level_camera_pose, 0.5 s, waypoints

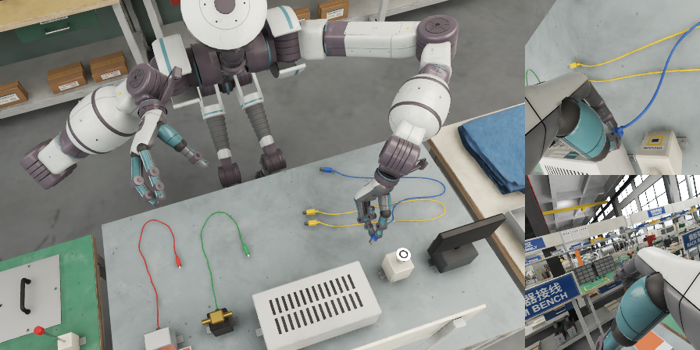R -232 731 473, 60 50 -63, -51 -37 -78, 119, tips 21 -14 152, 30 130 154, 6 130 155. L 240 1104 506, 6 64 -76, 61 -62 -48, 0, tips 21 -45 152, 24 -73 153, 9 -56 79. Camera 1214, -6 84 54, 100 8 0
R442683368560550437449463422119t500500500i500500500m500500500 L560776377506564424561438452000t500500500i500500500m500500500

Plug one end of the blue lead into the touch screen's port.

L579782376558543431551415490000t505470488i506530487
